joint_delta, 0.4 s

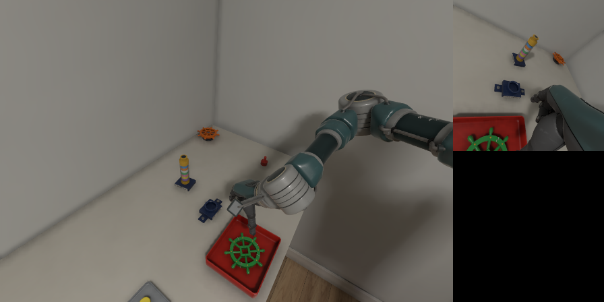R joints 53 73 -74 124 -144 94 -67, 438 -337 95, 1 0 -100, 50 -87 0, 71, tips 15 -12 123, 15 104 124, 6 43 74, -10 41 66, -21 40 59. Torso joints 703. Base. Camera 490 15 567, 1 -80 -60, -100 -6 7

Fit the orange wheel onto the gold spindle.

R499551520369531392418499t500500500i500501500m500500499r500500500l500500500 B500500500
